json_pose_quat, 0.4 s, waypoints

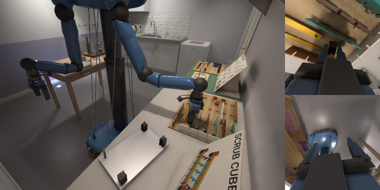R 396 -237 915, 0 0 -100, 0 -100 0, 94. L 114 707 869, 0 0 -100, 98 21 0, 32. Base. Camera 786 699 1400, -77 -36 -53, -43 90 1
{"right": {"position": [0.396, -0.237, 0.915], "rotation": [0.000, 1.000, 0.000, 0.002], "gripper": 0.094}, "left": {"position": [0.114, 0.707, 0.869], "rotation": [0.002, -0.629, -0.777, 0.002], "gripper": 0.032}, "base": [0.000, 0.000, 0.000]}

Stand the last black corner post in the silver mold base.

{"left": {"position": [0.114, 0.707, 0.859], "rotation": [0.002, -0.629, -0.777, 0.001]}}
